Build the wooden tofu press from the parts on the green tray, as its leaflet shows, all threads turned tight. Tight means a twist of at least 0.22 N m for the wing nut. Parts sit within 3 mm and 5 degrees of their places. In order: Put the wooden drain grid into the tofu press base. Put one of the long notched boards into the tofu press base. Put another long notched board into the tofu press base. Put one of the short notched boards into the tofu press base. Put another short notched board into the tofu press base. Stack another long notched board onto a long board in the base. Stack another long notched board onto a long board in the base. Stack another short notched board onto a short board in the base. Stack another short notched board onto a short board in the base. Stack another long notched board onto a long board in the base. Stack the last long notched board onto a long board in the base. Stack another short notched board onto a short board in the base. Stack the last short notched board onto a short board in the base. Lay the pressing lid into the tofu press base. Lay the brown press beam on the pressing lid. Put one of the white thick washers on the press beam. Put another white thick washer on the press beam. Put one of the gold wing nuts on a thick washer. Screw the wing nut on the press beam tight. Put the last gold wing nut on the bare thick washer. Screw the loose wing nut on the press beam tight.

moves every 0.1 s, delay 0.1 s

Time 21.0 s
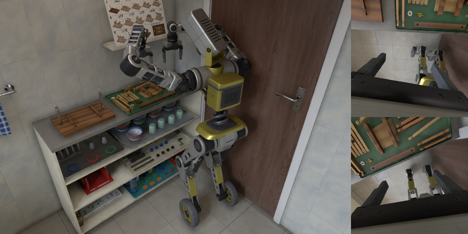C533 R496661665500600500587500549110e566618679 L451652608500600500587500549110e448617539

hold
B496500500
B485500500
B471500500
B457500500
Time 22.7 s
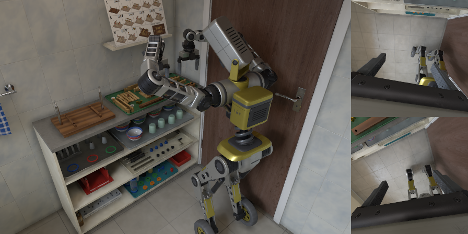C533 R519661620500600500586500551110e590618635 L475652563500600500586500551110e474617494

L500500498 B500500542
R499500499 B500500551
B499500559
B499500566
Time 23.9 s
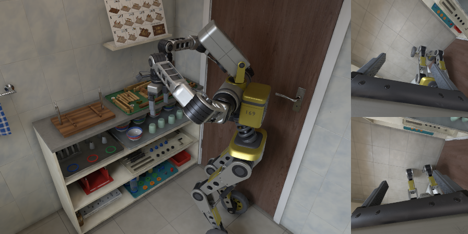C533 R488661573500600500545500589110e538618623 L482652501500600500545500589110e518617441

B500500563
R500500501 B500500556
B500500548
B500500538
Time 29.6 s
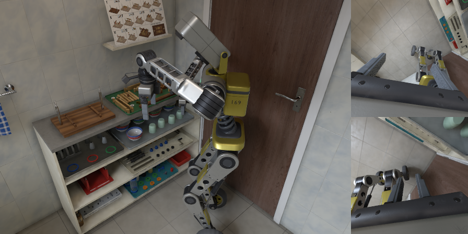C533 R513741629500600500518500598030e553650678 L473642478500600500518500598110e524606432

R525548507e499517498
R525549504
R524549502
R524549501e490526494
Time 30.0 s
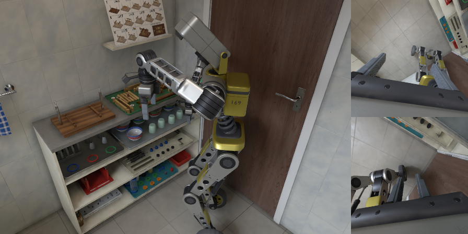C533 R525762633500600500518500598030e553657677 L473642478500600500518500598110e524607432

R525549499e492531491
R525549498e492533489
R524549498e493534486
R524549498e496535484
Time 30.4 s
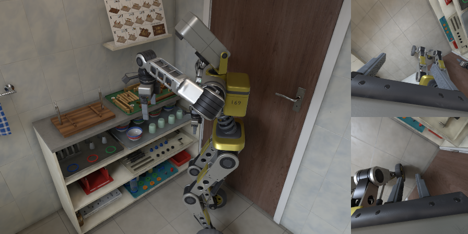C533 R537787633500600500518500598030e548671673 L473642478500600500518500598110e524607432

R525549498e500536481
R524549498e503537479
R523547498e506536477
R521543498e509533476
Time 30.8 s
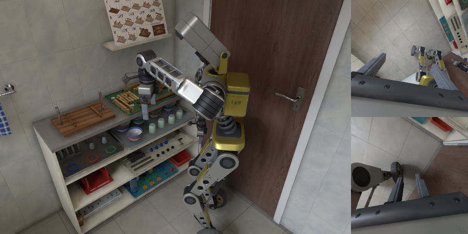C533 R547808632500600500518500598030e548686665 L473642478500600500518500598110e524607432

R518535499e509526478
R513525499
R506513500
R502504500
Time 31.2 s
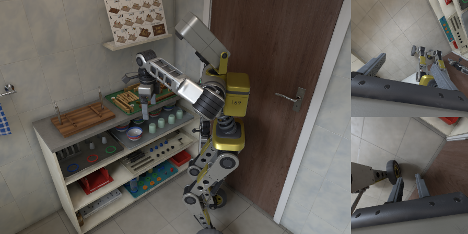C533 R554822631500600500518500598030e552698656 L473642478500600500518500598110e524607432

hold
hold
hold
L500500501501499500500
L500501502502498500500
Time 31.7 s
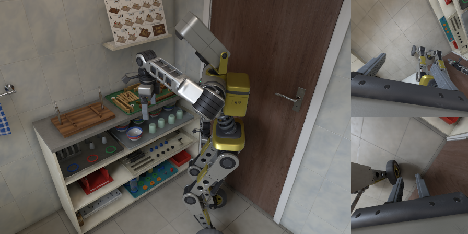C533 R554822631500600500518500598030e552699655 L473642478500600500518500598110e524607432

L500503505505496500500
L500504508508494499500
L499504511510492498500e501506496
L499504514513490498500e502508495
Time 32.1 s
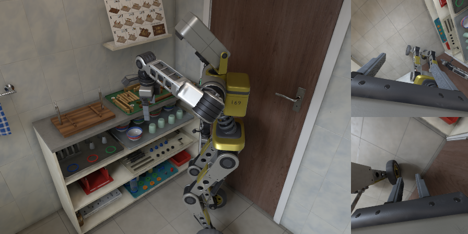C533 R554822631500600500518500598030e552699655 L473643480500600507512493599110e524609430

L499503517516487497500e502511494
L499502520518485495500e502514492
L498501523521483493500e501516492
L497498525523481491500e501518492
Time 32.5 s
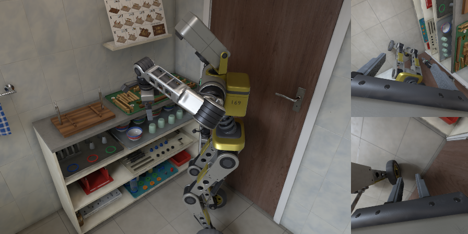C533 R554822631500600500518500598030e552699655 L472644489502594533489467594110e525613428

L496494527525480488500e500520492
L495489529527479485500e498523492
L493485529529478481500e498524492
L491480528531477477500e496527493
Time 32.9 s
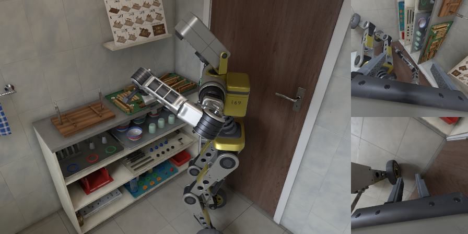C533 R554822631500600500518500598030e552699655 L471642499503578563459443571110e525621425

L489475526532478473500e495531493
L486472523533479468500e493531495
L483469520534481462500
L479467516535484458500e488531499
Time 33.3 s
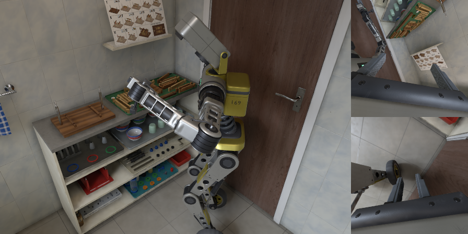C533 R554822631500600500518500598030e552699655 L465630511499533595414451516110e523633422

L474468511536487454500e486533501
L470471507536491449500e484533503
L466476505535496445500e481531506
L462482505535500443500e479530509
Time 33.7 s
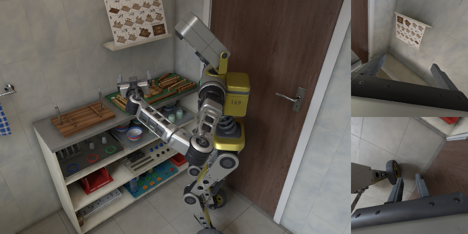C533 R554822631500600500518500598030e552699655 L455618515489489599401510490110e518647422

L459492507534503440500e477528512
L459503511533507438500e477526514
L460513518532511437500
L464523526530514435500
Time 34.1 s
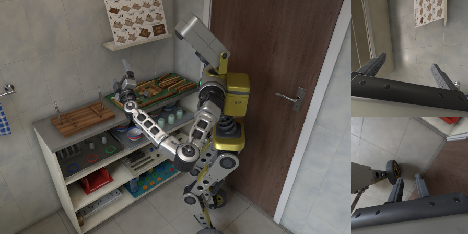C533 R554822631500600500518500598030e552699655 L436615520465458583458587526110e508659427

L470533536527516434500
L480540546523517434500
L492540555521520436500
L504535560519521440500e470510530
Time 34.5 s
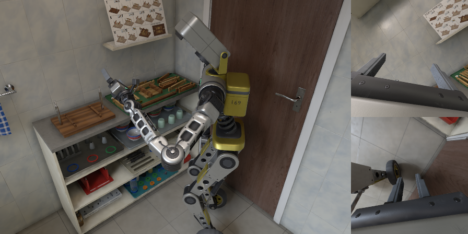C533 R554822631500600500518500598030e552699655 L425629537447470580551563558110e496667436

L515532563515520442500e470505531
L525532564510519444500e471500532
L535532563506518445500e473497533
L532537552498511450500e476492531
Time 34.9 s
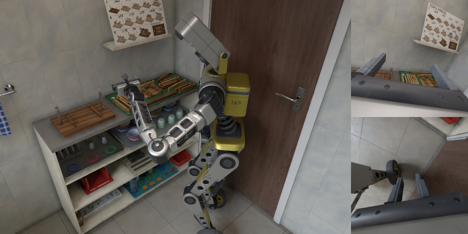C533 R554822631500600500518500598030e552699655 L432644565458495590590486541110e483670450

L519546532487503458500
L509551515480498465500
L509550505478496469500
L513547500478494472500
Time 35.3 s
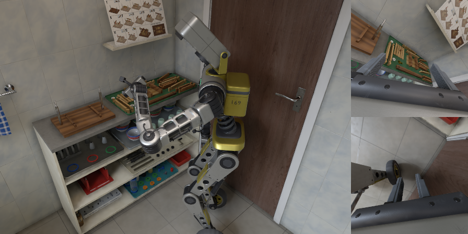C533 R554822631500600500518500598030e552699655 L440661577468530590571445544110e474667461

L515543495478493475500e490489516
L516538490477493478500e490486516
L516533486477492480500
L517528484477492483500
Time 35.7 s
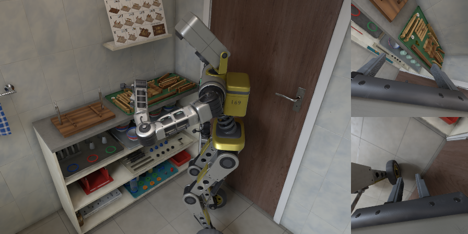C533 R554822631500600500518500598030e552699655 L446680575479567571543441569110e470663468

L516523482478492486500
L515519480479492488500
L514514479480492490500
L512510479482493492500
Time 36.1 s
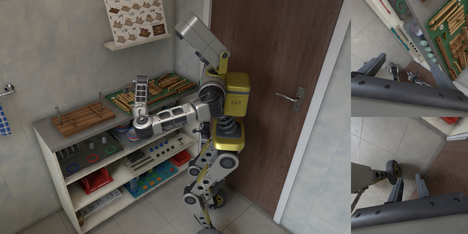C533 R554822631500600500518500598030e552699655 L454691567491591540519463591110e466659475

L510508480483493493500
L508505482484494495500
L507503484486495496500
L506501486489496497500
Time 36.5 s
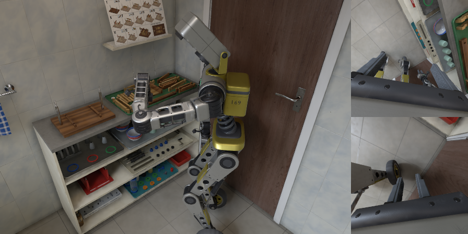C533 R554822631500600500518500598030e552699655 L458694558497599515507485599110e465655479

L505501488490496498500
L504500491492497499500
L502499494495498499500
L501499496497499499500
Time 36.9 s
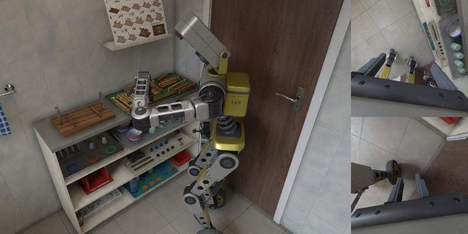C533 R554822631500600500518500598030e552699655 L460694554499600502501498600110e464653482

L501500498
hold
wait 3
B501500498
B507500490
